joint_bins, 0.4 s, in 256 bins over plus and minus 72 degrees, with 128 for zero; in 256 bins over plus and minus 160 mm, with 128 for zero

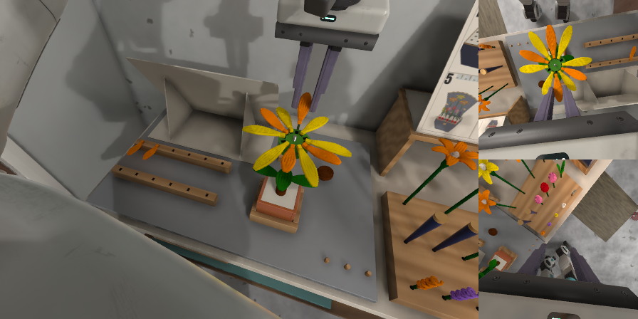R joints 133 68 -104 120 -63 104 104, 335 -300 1103, 0 0 -100, -77 -64 0, 63. L joints 113 23 -95 86 -75 94 -109, 500 94 1081, 10 2 -99, -16 99 0, 21. Torso joints 367. Base. Head 28 50. Camera 138 36 1331, 56 30 -77, 47 -88 0

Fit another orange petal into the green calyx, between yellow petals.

128 128 128 128 128 128 128 126 128 128 128 128 128 128 127 1 128 128 128 128 128 128
